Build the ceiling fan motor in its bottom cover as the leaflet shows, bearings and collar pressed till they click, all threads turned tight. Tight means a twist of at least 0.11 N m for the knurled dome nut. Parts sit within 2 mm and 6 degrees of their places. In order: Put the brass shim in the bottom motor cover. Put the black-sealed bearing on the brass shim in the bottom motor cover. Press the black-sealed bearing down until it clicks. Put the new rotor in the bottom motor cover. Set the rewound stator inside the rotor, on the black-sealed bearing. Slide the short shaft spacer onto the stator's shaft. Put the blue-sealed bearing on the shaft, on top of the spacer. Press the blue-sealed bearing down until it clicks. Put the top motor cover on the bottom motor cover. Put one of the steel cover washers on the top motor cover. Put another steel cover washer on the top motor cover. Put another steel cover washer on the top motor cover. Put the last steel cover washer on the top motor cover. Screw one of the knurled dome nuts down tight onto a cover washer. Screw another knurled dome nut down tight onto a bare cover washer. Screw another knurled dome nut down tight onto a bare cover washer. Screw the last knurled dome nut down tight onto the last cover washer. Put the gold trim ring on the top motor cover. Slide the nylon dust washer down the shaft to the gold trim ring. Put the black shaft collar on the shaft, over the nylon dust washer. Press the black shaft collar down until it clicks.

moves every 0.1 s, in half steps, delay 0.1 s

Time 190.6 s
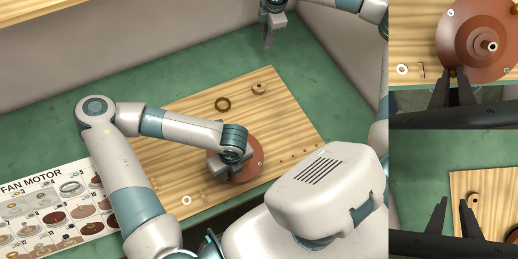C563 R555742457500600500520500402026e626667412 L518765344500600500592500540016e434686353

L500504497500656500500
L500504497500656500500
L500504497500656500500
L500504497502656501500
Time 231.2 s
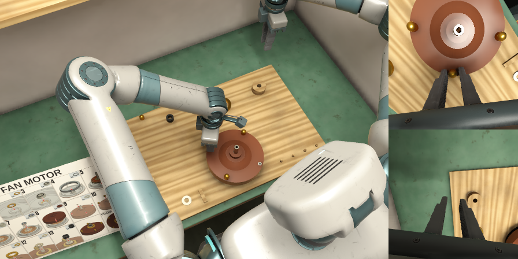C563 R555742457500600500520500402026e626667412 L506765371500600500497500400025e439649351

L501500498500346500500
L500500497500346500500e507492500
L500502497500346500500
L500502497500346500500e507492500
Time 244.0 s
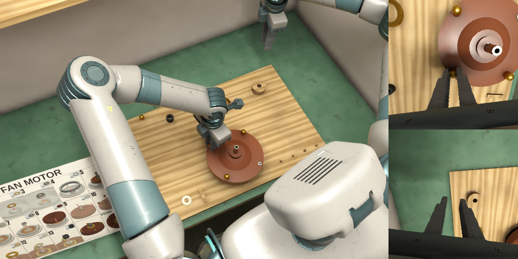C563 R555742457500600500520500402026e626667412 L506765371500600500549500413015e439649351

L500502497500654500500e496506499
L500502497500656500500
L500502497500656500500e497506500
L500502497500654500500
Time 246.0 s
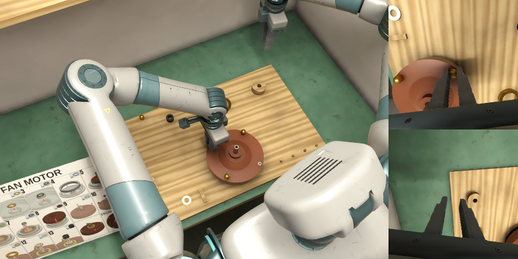C563 R555742457500600500520500402026e626667412 L506766371500600500457500590015e438652351

L498500499500368500500e500500500
L500500497500352500500
L500500497500348500500e503494500
L500500497500346500500
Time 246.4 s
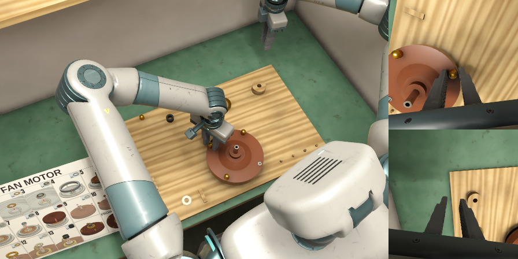C563 R555742457500600500520500402026e626667412 L506766371500600500415500552025e438652351

L500500497500346500500
L500500497500346500500e504496501
L500502497502346501500
L500502497502346501500
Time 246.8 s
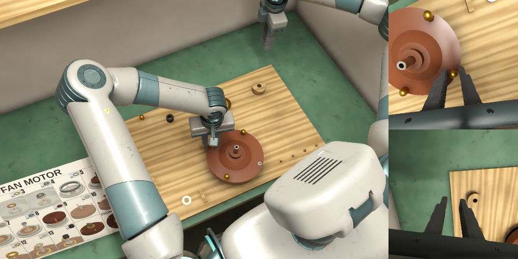C563 R555742457500600500520500402026e626667412 L506766371500600500404500472025e438652351

L501502498500346500500e506494502
L501500498500346500500
L498500499500346500500
L500500497500346500500e503494500
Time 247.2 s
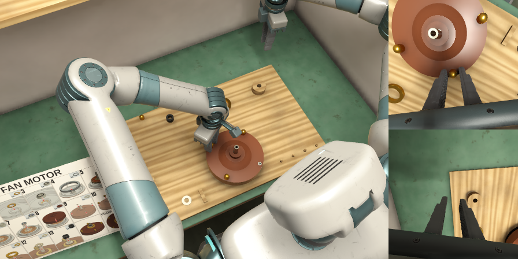C563 R555742457500600500520500402026e626667412 L506766371500600500457500410025e438650351

L500500497500346500500
L500500497500346500500
L500500497500346500500e507494500
L500500497500346500500
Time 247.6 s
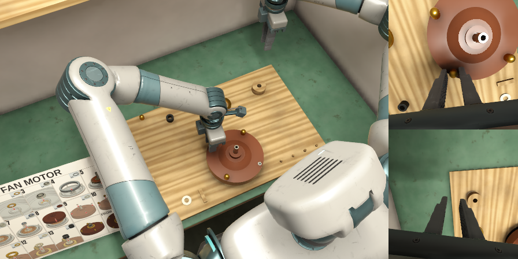C563 R555742457500600500520500402026e626667412 L506766371500600500528500404025e439650351

L500502497500346500500e509490502
L501502498500346500500
L500502497500346500500
L500500497500346500500e507492500
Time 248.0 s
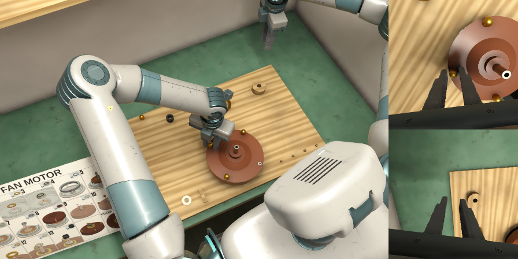C563 R555742457500600500520500402026e626667412 L506765371500600500594500466025e440648351

L500500497500346500500
L500500497500362500500
L501500498500438500500e504494501
L498502499500528500475
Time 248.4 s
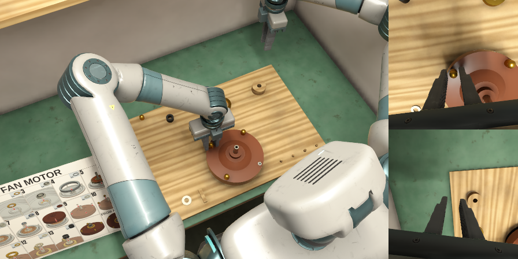C563 R555742457500600500520500402026e626667412 L506765371500600500589500546025e441647351

L498502499500602500500
L500502497500638500500e493510500
L500502497500650500500
L500502497500652500500e497506500
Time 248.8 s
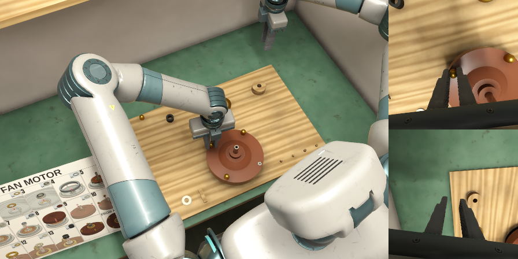C563 R555742457500600500520500402026e626667412 L506765371500600500598500518016e440648351

L500502497500654500500
L500502497500654500500
L500502497500654500500e493508500
L500502497500654500500
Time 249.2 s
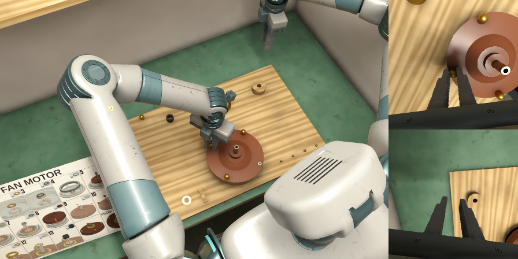C563 R555742457500600500520500402026e626667412 L506765371500600500580500439015e440649351

L500502497500654500500
L498502499498654499500e496506499
L498502499498654499500
L498502499500654500500
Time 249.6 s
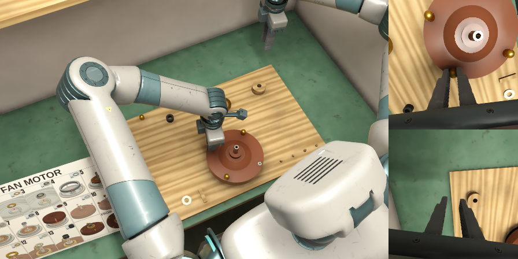C563 R555742457500600500520500402026e626667412 L506765371500600500509500400015e439650351

L498502499500654500500e496506499
L498502499500654500500
L498502499500654500500e502504501
L498502499500654500500
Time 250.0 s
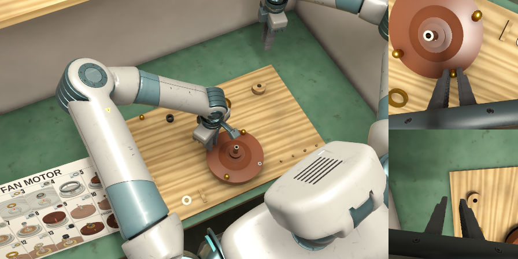C563 R555742457500600500520500402026e626667412 L506766371500600500432500427015e438651351

L498502499500656500500
L498502499500656500500e497504500
L498502499500654500500
L498502499500654500500
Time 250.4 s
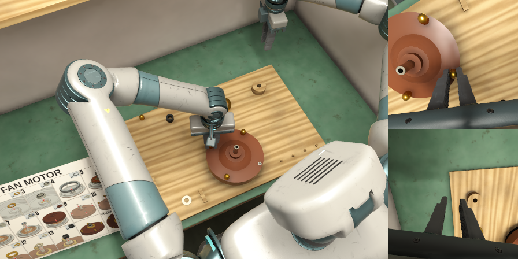C563 R555742457500600500520500402026e626667412 L506766371500600500400500491015e438652351

L498502499500654500500e500502500
L498502499500646500500
L500502497500608500500
hold
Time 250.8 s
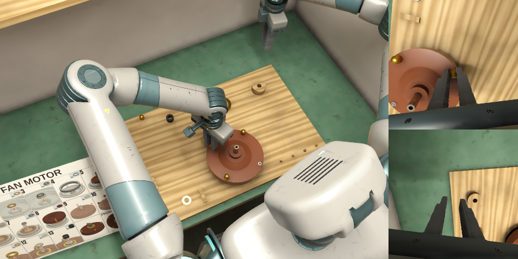C563 R555742457500600500520500402026e626667412 L506766371500600500434500575015e438652351

L500502497500526500500
hold
hold
hold
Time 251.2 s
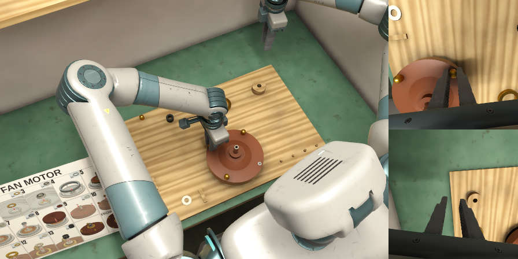C563 R555742457500600500520500402026e626667412 L506766371500600500456500590015e437652351

L500502497500454500510
L500502497500408500500e500498500
L498502499500368500500
L500500500500354500500e504494501
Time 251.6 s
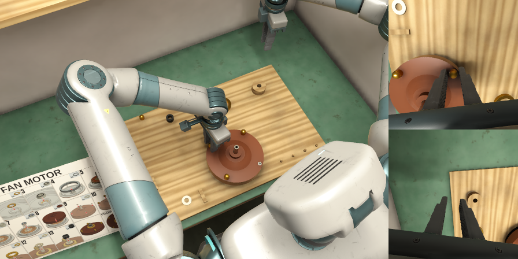C563 R555742457500600500520500402026e626667412 L506766371500600500441500581025e437652351

L501500498500348500500
L500500497500346500500
L500502497500346500500e504496501
L500502497502346501500
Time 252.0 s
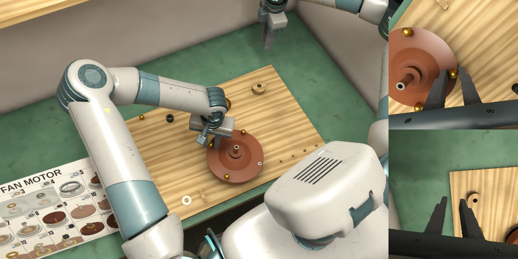C563 R555742457500600500520500402026e626667412 L506766371500600499401500514025e438652351

L500502497502346501500
L500502497502346501500e504494501
L500502497500346500500
L500500497500346500500
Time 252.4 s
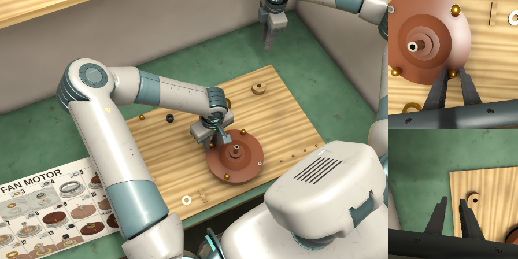C563 R555742457500600500520500402026e626667412 L506766371500600500424500436025e438651351

L501500498500346500500e504494501
L501500498500346500500
L500500497502346501500
L500500497502346501500e504494501
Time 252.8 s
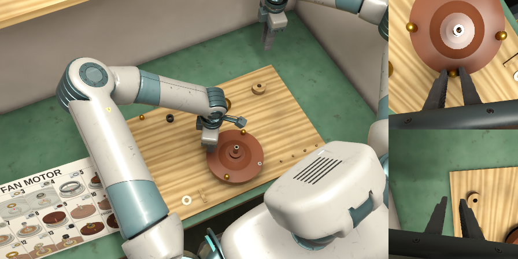C563 R555742457500600500520500402026e626667412 L506766371500600500497500400025e439650351

L500502497500346500500
L498502499500346500500e504494501
L498502499500346500500
L498500499500362500500
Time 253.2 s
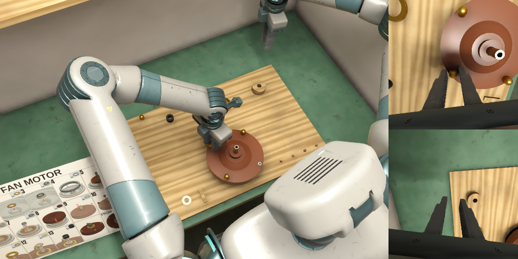C563 R555742457500600500520500402026e626667412 L506766371500600500564500423025e439650351

L500500497500438500500e503496500
L500500497500530500474
L500502497500602500500e500502500
L500502497500638500500
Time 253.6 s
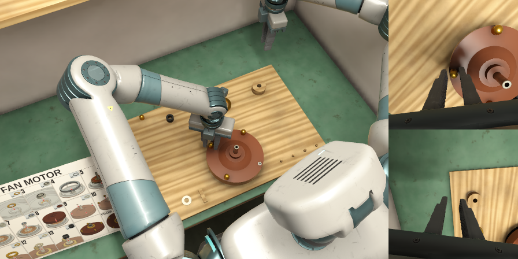C563 R555742457500600500520500402026e626667412 L505766371500600500597500474025e440649351

L500502497500650500500e497506500
L500502497500652500500
L500502497500654500500e497506500
L500502497500654500500
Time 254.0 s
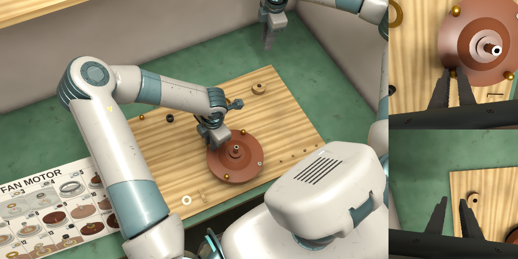C563 R555742457500600500520500402026e626667412 L506766371500600500548500412015e439650351

L500502497500654500500e497506500
L498502499500654500500
L498502499500654500500e497506500
L498502499500654500500
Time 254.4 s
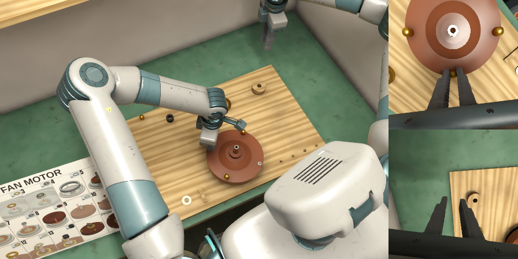C563 R555742457500600500520500402026e626667412 L506766371500600500477500403015e439651351

L498502499500654500500e496504499
L498502499500650500500
L498502499500632500500
L498502499500608500500e500504500
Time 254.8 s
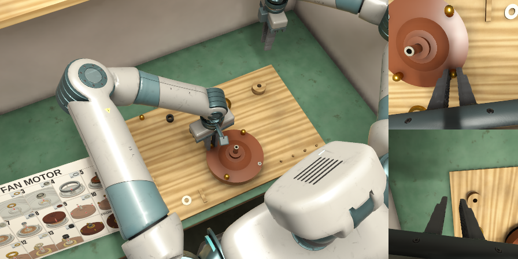C563 R555742457500600500520500402026e626667412 L506766371500600500408500461015e438651351

L498502499500590500500
L498502499500582500500
L498502499500578500500
L498502499500578500500e502502501
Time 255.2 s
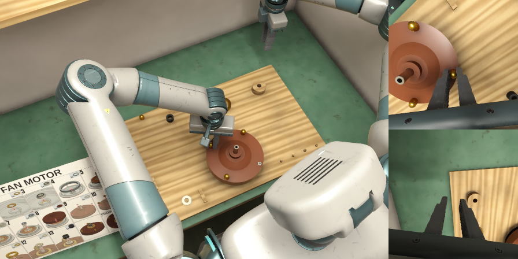C563 R555742457500600500520500402026e626667412 L506766371500600500401500516015e438652351

L498502499500576500500
L500502500500578500500
L501502498500576500500
L501502498500578500500
